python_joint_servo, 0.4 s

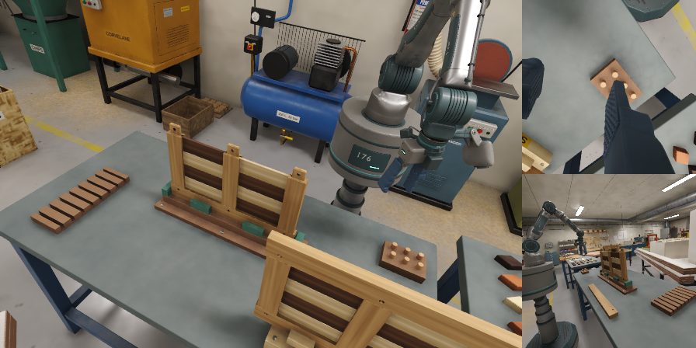R joints -10 26 111 3 48 -22, 498 95 1035, -9 2 -100, -51 86 6, 62. Torso joints 255. Base. Camera 1249 -82 1535, -74 -24 -63, -39 92 10
arm.servo_j([-0.181, 0.447, 1.943, 0.049, 0.837, -0.389])
arm.gripper.move(0.062)
torso.move(0.255)
base.move(0.000, 0.000, 0.000)

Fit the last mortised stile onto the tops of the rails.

arm.servo_j([-0.013, 0.461, 1.987, 0.041, 0.785, -0.251])
